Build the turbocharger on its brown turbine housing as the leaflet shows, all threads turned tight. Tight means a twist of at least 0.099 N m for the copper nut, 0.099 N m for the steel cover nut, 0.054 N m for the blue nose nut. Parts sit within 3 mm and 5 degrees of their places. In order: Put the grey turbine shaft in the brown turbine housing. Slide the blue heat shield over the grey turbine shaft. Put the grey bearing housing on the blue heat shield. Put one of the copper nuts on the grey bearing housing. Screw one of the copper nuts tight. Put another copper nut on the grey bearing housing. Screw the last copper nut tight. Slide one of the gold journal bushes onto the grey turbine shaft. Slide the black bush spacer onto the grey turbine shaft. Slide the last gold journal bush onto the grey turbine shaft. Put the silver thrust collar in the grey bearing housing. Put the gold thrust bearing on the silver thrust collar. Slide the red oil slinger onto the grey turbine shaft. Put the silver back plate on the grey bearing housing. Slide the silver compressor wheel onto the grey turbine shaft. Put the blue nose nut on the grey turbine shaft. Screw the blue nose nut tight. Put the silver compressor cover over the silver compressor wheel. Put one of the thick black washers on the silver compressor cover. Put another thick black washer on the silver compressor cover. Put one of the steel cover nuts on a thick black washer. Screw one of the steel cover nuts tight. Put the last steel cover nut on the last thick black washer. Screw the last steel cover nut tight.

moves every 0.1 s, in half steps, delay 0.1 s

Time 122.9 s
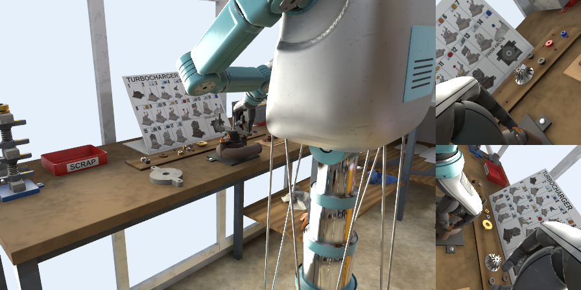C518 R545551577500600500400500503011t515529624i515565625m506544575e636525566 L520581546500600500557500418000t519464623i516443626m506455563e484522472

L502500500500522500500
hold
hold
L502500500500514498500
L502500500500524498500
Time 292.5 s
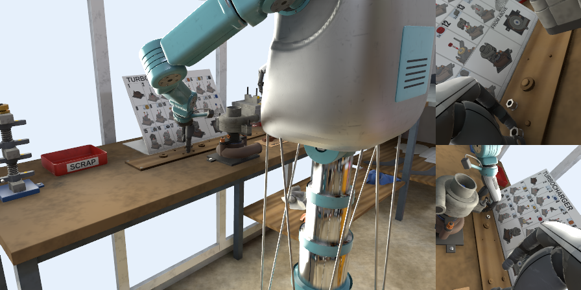C518 R545551577500600500400500502017t515525624i516569626m506544574e638518571 L470595547500600500514500401003t515466625i515440626m506456574e465516458

Lt500498499i500503499
Lt500494498i501506498m500500498
L500500498t501491497i502508497m500500497
L500490498m500500497
L500476500500502500500t501491497i501509497m500500497
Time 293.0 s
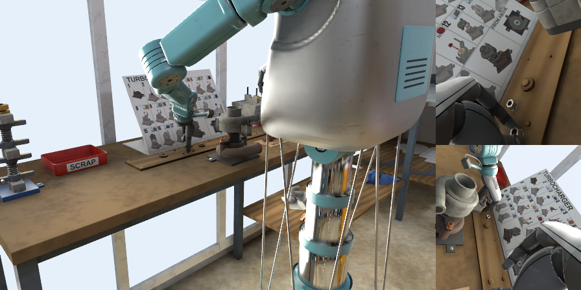C518 R545551577500600500400500502017t515525624i516569626m506544574e638518571 L470595547500600500514500401001t515465624i516442626m506456572e465516458

L503456503500512500500m500500497
L512444503498524500500m500500497
L518438502498536500500m500500497
L524434501500546500500
L528434502500550498500m500500497e477442511
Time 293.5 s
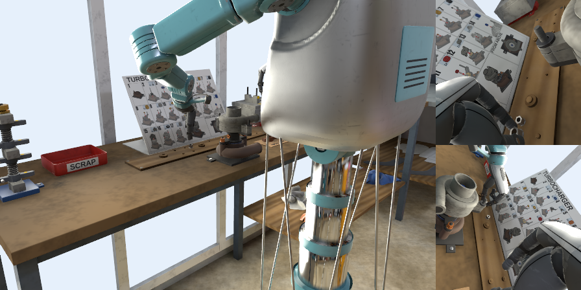C518 R545551577500600500400500502017t515525624i516569626m506544574e638518571 L474580547499600500489500401001t515465624i516442625m507456567e459505457

L532436505500552498500
L536438506500552500500
L542440505498552500500m500500497
L546444504498552500500
L550448505500550498500
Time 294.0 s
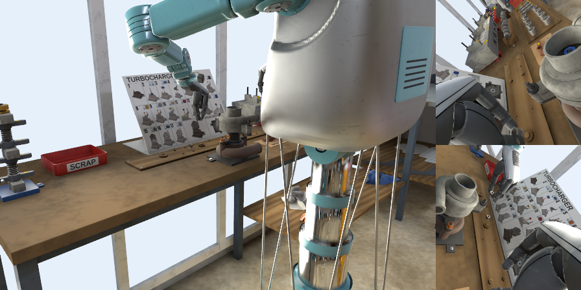C518 R545551577500600500400500502017t515525624i516569626m506544574e638519571 L483565548499600500448500414001t515465624i516442625m507456564e457497461

L554458507500550500500
L556468508500550500500
R500500500 L548486506498540500500
L538504504498528500500
L522516501500516500500
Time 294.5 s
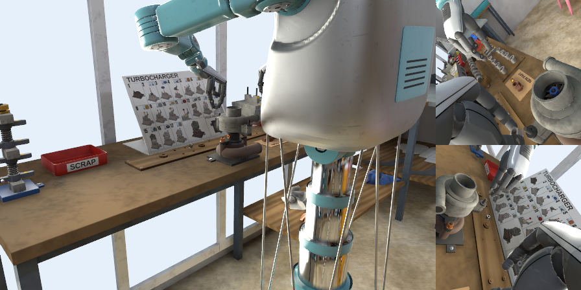C518 R545551577500600500400500502017t515525624i516569626m506544574e638519571 L496557550500600500418500443001t515465624i516442625m507456563e461496469

L506518499
L500514500
Le500496502
hold
hold
